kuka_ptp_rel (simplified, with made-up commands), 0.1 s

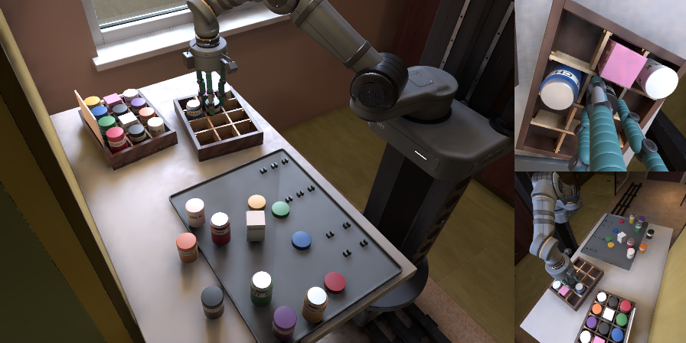R joints 8 54 50 70 -19 70 -50, 435 -428 68, 1 1 -100, -53 -85 -1, 43. Torso joints 718. Camera 853 464 779, -38 -58 -72, -84 53 2

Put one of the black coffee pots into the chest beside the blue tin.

PTP_REL {A1 -0.12, A2 0.08, A3 0.03, A4 0.10, A5 0.03, A6 -0.15, A7 0.10}
GRIP(38.9)
